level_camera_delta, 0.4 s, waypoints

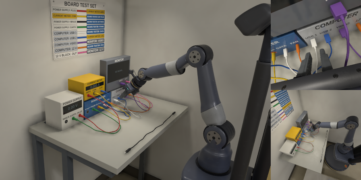R -47 484 1315, -55 75 38, 57 0 82, 23. Base. Camera 569, 2 32 95, 100 -6 0

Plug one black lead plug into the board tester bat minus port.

R604416459500556500498 B500500500
